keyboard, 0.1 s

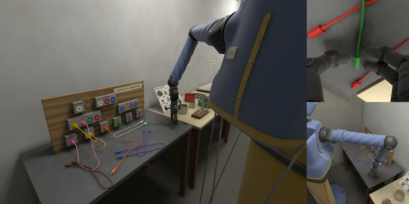R 189 591 1209, 7 100 -1, -3 1 100, 22, tips 0 -23 159, 15 22 160, -15 21 160. Base. Camera 610, 0 31 95, 100 0 0

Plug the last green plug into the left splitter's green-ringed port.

> d1 f5
